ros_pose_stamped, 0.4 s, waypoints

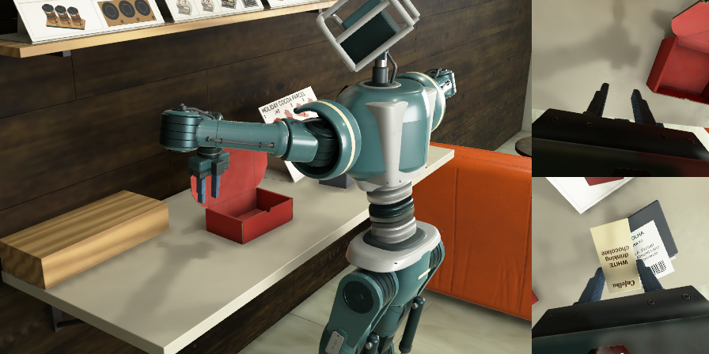R 438 -433 126, 20 -3 -98, -10 -100 1, 55. L 407 236 182, 9 0 -100, 0 -100 0, 40. Base. Camera -780 1362 830, 62 -71 -34, -76 -65 -1
right_pose: {position: {x: 0.4377, y: -0.4327, z: 0.1261}, orientation: {x: 0.994, y: -0.049, z: 0.102, w: 0.009}}
right_gripper: {position: 0.0545}
left_pose: {position: {x: 0.4071, y: 0.2360, z: 0.1825}, orientation: {x: 0.999, y: 0.002, z: 0.047, w: 0.002}}
left_gripper: {position: 0.0405}
base: {forward: 0.0000, left: 0.0000, turn_left: 0.000}

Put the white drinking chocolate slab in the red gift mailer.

right_pose: {position: {x: 0.4095, y: -0.2877, z: 0.1284}, orientation: {x: 0.994, y: -0.030, z: 0.101, w: 0.005}}
right_gripper: {position: 0.0470}
